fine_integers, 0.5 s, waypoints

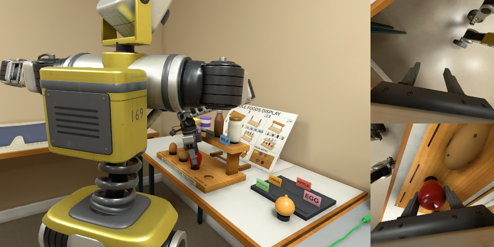R 481 -69 70, 1 -26 -97, 100 8 -1, 58. L 360 311 143, 0 0 -100, -98 -19 0, 59. Base. Camera -445 -295 462, 93 28 -24, 30 -95 3
48097,-6914,7005,19948,21624,-2736,5848,36027,31071,14315,-24163,20028,3,5878,0,0,0

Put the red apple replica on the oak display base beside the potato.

48096,-6910,6995,19945,21628,-2741,7648,36014,31090,14310,-24161,20029,4,5878,16,0,-1
